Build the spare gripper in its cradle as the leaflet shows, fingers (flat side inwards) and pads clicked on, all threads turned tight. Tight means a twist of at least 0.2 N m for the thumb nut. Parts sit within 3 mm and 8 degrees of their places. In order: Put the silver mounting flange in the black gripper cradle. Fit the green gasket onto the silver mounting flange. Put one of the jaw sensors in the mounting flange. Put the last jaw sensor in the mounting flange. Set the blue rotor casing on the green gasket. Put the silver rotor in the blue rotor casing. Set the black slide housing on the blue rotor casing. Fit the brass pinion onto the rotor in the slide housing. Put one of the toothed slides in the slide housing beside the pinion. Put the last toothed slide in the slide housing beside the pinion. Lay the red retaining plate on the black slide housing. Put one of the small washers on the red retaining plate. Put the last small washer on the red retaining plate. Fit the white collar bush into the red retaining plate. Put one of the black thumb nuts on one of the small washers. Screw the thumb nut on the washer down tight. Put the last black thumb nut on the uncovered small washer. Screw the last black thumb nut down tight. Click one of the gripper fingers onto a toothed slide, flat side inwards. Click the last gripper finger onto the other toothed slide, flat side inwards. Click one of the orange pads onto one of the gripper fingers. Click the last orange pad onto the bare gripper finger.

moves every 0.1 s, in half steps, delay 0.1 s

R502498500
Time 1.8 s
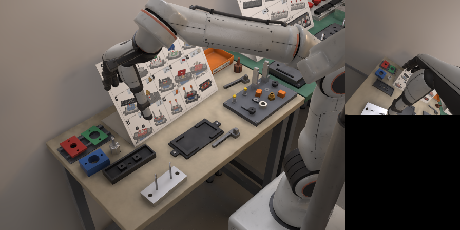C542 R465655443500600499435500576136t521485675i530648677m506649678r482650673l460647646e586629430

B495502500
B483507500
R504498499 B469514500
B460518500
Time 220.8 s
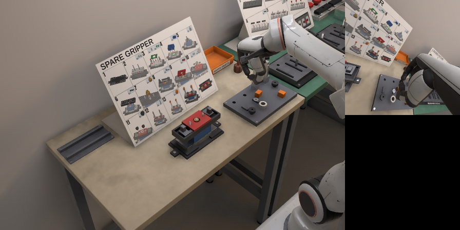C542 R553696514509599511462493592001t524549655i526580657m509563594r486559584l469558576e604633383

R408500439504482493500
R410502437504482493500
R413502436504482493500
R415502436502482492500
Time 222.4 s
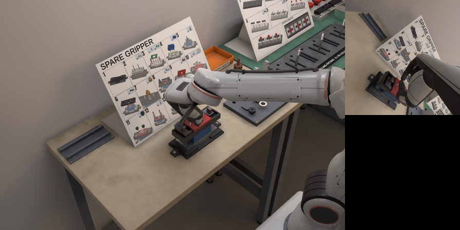C542 R503706479522594527432494573001t524549655i526580657m509563592r486560582l470558574e610630402

Rt501503499m500500502
hold
R502500500
hold
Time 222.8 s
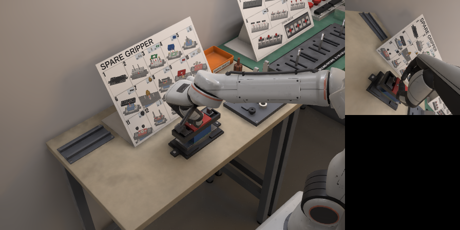C542 R503707479521594527432494573001t524549654i526580658m509563595r486559585l469557577e610630402

hold
R502498500
R504498501
hold
hold
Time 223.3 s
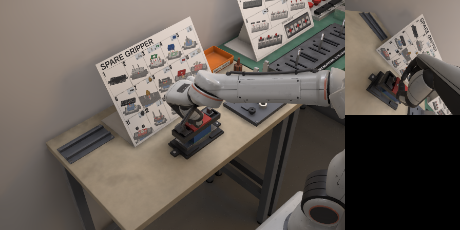C542 R503708479521594527432494573001t525549654i526580658m509563595r486559585l469557577e610630402

hold
R502500500
R502502498
R504504499500500498500
R504504499
R504504499
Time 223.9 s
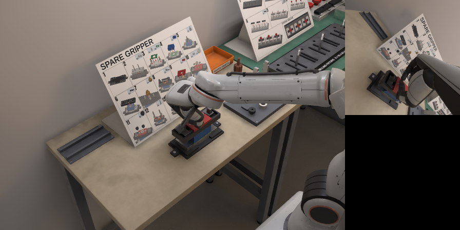C542 R504708478522594527432494573001t525549654i526580658m509563595r486559585l469557577e610630402

R502504498
R502504500
R502504500
R502504502
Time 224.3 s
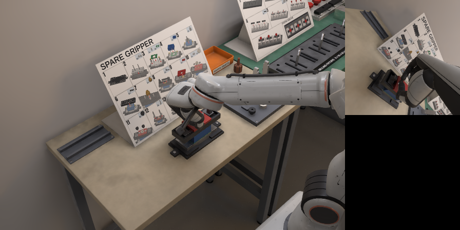C542 R504709478522594527432495573001t525549654i526580658m509563595r486559585l469557577e610630402

R502502502
R504502503
R505500503
R505500503500500502500
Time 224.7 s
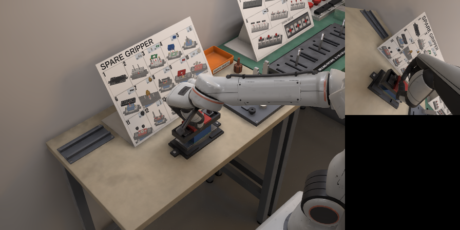C542 R505710479522594527432495573001t525549654i526580658m509563595r486559585l469557577e610630402

R504500503497500505500
R505500503490500510500
R507500504482500519500
R507502505477500526500
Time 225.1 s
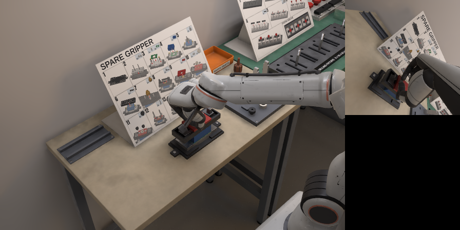C542 R505710479518595524432495574001t525549654i526580658m509563595r486559585l469557577e611631401

R507502505474500527500
R505502505479500524500t500502499i501496497m500500501
R504502503488500518500t500503499i501495497
R502504500494500509500t500504499m500500499r499501499l501501499
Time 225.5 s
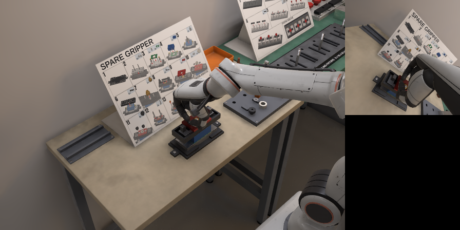C542 R505711479501600507433495574001t525549654i526580657m509563595r486559585l469557577e613632395

R502506500m500500497r499501498l501501498
R502506500t500504499i501496498m500500498
Rt500503499m499500500r500499500l501500500
Rm500500502l501499501
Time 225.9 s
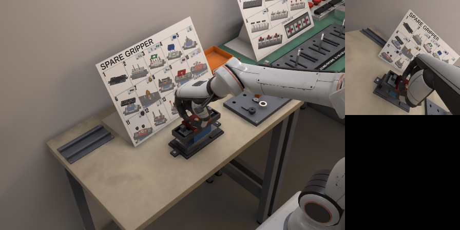C542 R505712479497600505433494574001t525549655i526580657m510562594r486560584l469558576e613632393

Rm500500502r500500502l501499502
Rm500500502r500500501
Rt500502499i500498499m499500500l500501500
Rt500499500i500499500m500500499r500500499
Ri500501500l500500499
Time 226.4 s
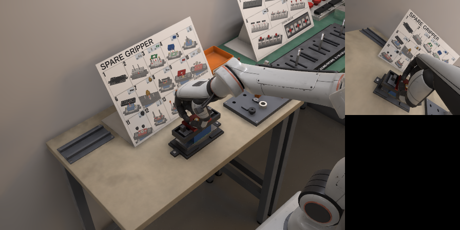C542 R505712479497600505433494574001t525549655i526580657m509562596r486559585l470557577e613632393

Rt500498500i500502500
Rt500497500i500503500
Rt500495500i499508500m500500503r500499502l501500502
Rt500493500i499510500m500501505r500498504l500500504
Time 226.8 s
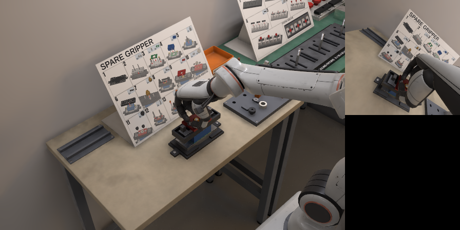C542 R505712479497600505433494574003t525547655i526582657m509562595r486559584l469557576e613632393

Rt500496500m500500508r500497505l500500504
Rm499499507r500498504l500500504
Rr500500503
Rm500500503r500500503l501500502
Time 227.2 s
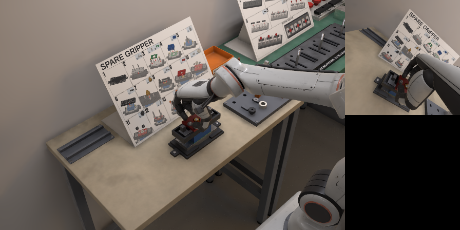C542 R505712479497600505433494574014t525541655i525591657m509562603r486556590l469557581e613632393

Ri499500499r500501502l501499502
Rr500501502
Rr500501502
R502496500l500499501
R502488500
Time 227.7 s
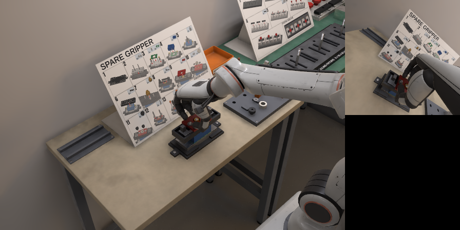C542 R505712479497600505433494574014t525542655i524592656m509562605r486557593l470556584e613632393

R502474500
R502460500
R505448505500506500500
R514440511500514500500
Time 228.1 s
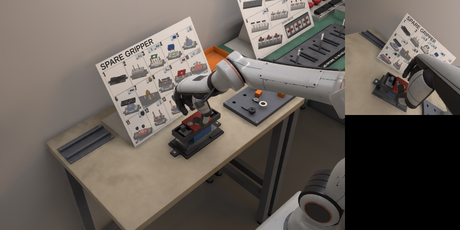C542 R505707479497600505433494574014t525542655i524592656m509562605r486557594l469555585e614633393

R525452517500524500500
R532478525500532500500
R535500527500534500500
R537506530500536498500
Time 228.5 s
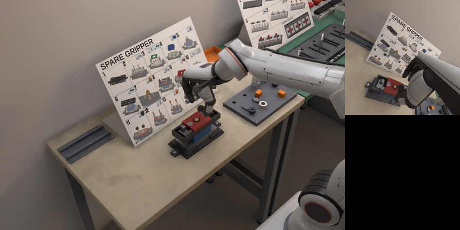C542 R511698483496600505450494586014t525542655i524592656m509562605r486557594l469555585e616633392

R537506528500536498500
R537506528500536498500
R539506528500538498500
R537506530500538498500
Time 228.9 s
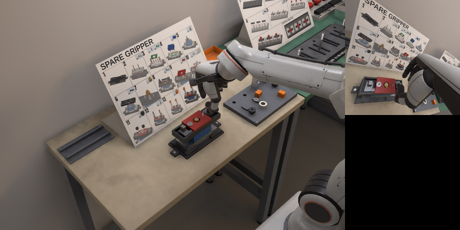C542 R518699488497600505471494596014t525542655i524592656m509562605r486557594l469555585e615633392

R537508530502536498500
R537508528502536498500
R537506528500536498500
R537506530500536498500
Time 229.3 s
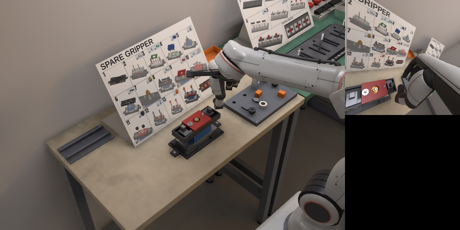C542 R527701495498600506502494600014t525542655i524592656m509562605r486557594l469555585e613632393

R537506530501536496500
R537508528500538498500
R537508528500538498500
R537508530500536498500
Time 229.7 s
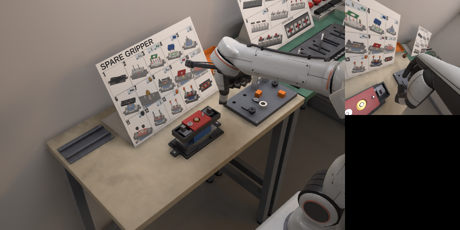C542 R535702501499600506530495595014t525542655i524592656m509562605r486557594l469555585e608631396

R537506530500536498500
R537506528500536498500
R539508528498536498500
R537508530498536498500
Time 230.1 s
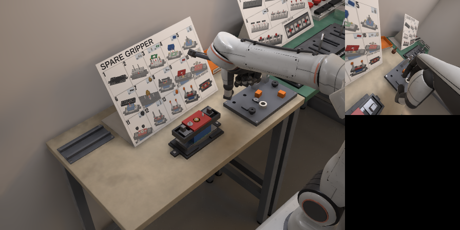C542 R542703506501600505551495586014t525542655i524592656m509562605r486557594l469555585e602629400

R537508530500536498500
R537506528500536498500
R539506528500536498500
R539506528500538498500
